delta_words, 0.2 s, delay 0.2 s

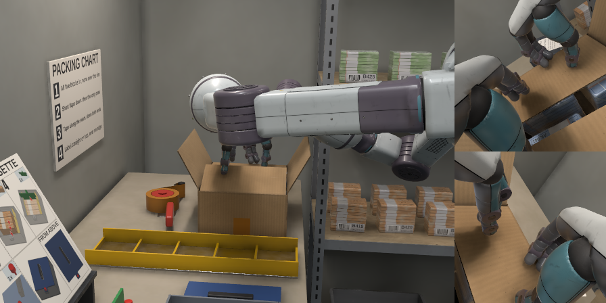R 107 498 1795, 1 100 0, -55 0 83, 41, tips 22 27 154, 30 88 155, 6 88 154. L 5 479 1695, 1 100 0, -11 0 -99, 119, tips 21 11 152, 30 -130 154, 6 -130 154. Base. Camera 660, 0 25 97, 100 -1 0

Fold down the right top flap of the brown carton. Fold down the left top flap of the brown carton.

R left 1 down 2 tipaway 0 open 2t500499500i500499500 L down 27 away 6 tipaway 1 close 1t501497500i500500499m500501500 B500500500
